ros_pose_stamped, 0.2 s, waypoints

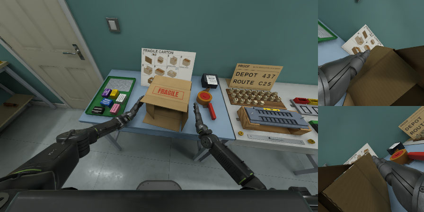R 515 -169 967, 55 83 -9, 83 -55 8, 24, tips 47 87 62, 22 120 81, 4 129 86, -15 122 82, -34 103 71. L 584 80 940, 10 -99 3, -99 -10 -8, 25, tips 47 -87 63, 22 -120 81, 4 -129 85, -15 -120 84, -34 -104 70. Base. Head 0 52. Camera 127 0 1530, 61 0 -79, 0 -100 0
right_pose: {position: {x: 0.5152, y: -0.1688, z: 0.9672}, orientation: {x: -0.637, y: -0.372, z: -0.606, w: 0.296}}
right_gripper: {position: 0.0244}
right_thumb: {thumb_x: 0.0465, thumb_y: 0.0875, thumb_z: 0.0624}
right_index: {index_x: 0.0225, index_y: 0.1203, index_z: 0.0809}
right_middle: {middle_x: 0.0035, middle_y: 0.1287, middle_z: 0.0856}
right_ring: {ring_x: -0.0150, ring_y: 0.1216, ring_z: 0.0821}
right_little: {little_x: -0.0336, little_y: 0.1032, little_z: 0.0713}
left_pose: {position: {x: 0.5835, y: 0.0801, z: 0.9402}, orientation: {x: 0.494, y: -0.489, z: 0.552, w: 0.461}}
left_gripper: {position: 0.0252}
left_thumb: {thumb_x: 0.0468, thumb_y: -0.0870, thumb_z: 0.0626}
left_index: {index_x: 0.0221, index_y: -0.1203, index_z: 0.0809}
left_middle: {middle_x: 0.0037, middle_y: -0.1292, middle_z: 0.0853}
left_ring: {ring_x: -0.0146, ring_y: -0.1202, ring_z: 0.0840}
left_little: {little_x: -0.0336, little_y: -0.1043, little_z: 0.0705}
base: {forward: 0.0000, left: 0.0000, turn_left: 0.000}
head: {pan: -0.001, tilt: 0.909}

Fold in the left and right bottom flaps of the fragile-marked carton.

right_pose: {position: {x: 0.5144, y: -0.1542, z: 0.9406}, orientation: {x: -0.612, y: -0.330, z: -0.658, w: 0.290}}
right_gripper: {position: 0.0241}
right_thumb: {thumb_x: 0.0468, thumb_y: 0.0872, thumb_z: 0.0624}
right_index: {index_x: 0.0225, index_y: 0.1202, index_z: 0.0809}
right_ring: {ring_x: -0.0150, ring_y: 0.1215, ring_z: 0.0822}
right_little: {little_x: -0.0335, little_y: 0.1031, little_z: 0.0714}
left_pose: {position: {x: 0.5843, y: 0.0802, z: 0.9396}, orientation: {x: 0.494, y: -0.489, z: 0.552, w: 0.461}}
left_gripper: {position: 0.0250}
left_thumb: {thumb_x: 0.0465, thumb_y: -0.0872, thumb_z: 0.0632}
left_index: {index_x: 0.0227, index_y: -0.1199, index_z: 0.0817}
left_middle: {middle_x: 0.0038, middle_y: -0.1292, middle_z: 0.0854}
left_ring: {ring_x: -0.0149, ring_y: -0.1225, ring_z: 0.0805}
left_little: {little_x: -0.0336, little_y: -0.1042, little_z: 0.0708}
head: {pan: 0.001, tilt: 0.909}
